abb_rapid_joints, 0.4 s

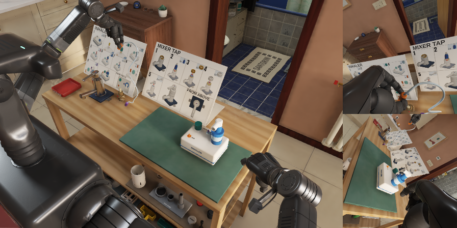R joints 10 80 -4 106 116 -54 -62, 433 -359 202, 34 11 -93, 40 88 25, 56, tips 15 -1 125, 16 95 126, 7 43 74, -10 40 66, -21 39 60. L joints 89 46 -51 71 58 -93 44, 604 378 357, 3 -20 -98, -89 -44 7, 2, tips 15 -35 124, 16 -61 125, 7 -44 67, -10 -42 59, -21 -40 53. Torso joints 335. Base. Camera -96 -452 883, 59 46 -66, 61 -79 -1
T_ROB_R: MoveAbsJ [9.5,80.2,-4.2,105.9,115.9,-53.6,-62.2], vmax, fine, tool0;
T_ROB_R: g_MoveTo 55.6;
T_ROB_R: Set_thumb [14.9,-1.5,124.6];
T_ROB_R: Set_index [15.5,95.0,125.9];
T_ROB_R: Set_middle [6.7,43.2,73.9];
T_ROB_R: Set_ring [-9.8,40.4,66.1];
T_ROB_R: Set_little [-21.1,39.4,59.6];
T_ROB_L: MoveAbsJ [88.8,46.2,-51.1,70.7,57.7,-93.2,44.0], vmax, fine, tool0;
T_ROB_L: g_MoveTo 2.4;
T_ROB_L: Set_thumb [14.6,-34.9,124.2];
T_ROB_L: Set_index [15.9,-60.5,125.5];
T_ROB_L: Set_middle [6.8,-44.1,66.9];
T_ROB_L: Set_ring [-9.6,-41.7,59.5];
T_ROB_L: Set_little [-21.1,-40.4,53.4];
Set_torso [335.2];
Set_base [0.0,0.0,0.0];

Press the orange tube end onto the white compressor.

T_ROB_R: g_MoveTo 55.8;
T_ROB_R: Set_thumb [15.0,-1.4,124.5];
T_ROB_R: Set_index [15.6,95.2,125.8];
T_ROB_R: Set_middle [6.7,43.6,73.7];
T_ROB_R: Set_ring [-9.9,40.4,66.2];
T_ROB_R: Set_little [-20.8,39.4,59.7];
T_ROB_L: g_MoveTo 0.2;
T_ROB_L: Set_thumb [15.5,-41.9,122.5];
T_ROB_L: Set_index [16.7,-54.6,123.8];
T_ROB_L: Set_middle [6.6,-44.0,66.3];
T_ROB_L: Set_ring [-9.9,-41.2,59.1];
T_ROB_L: Set_little [-20.7,-40.4,53.4];
Set_base [0.0,0.2,0.0];
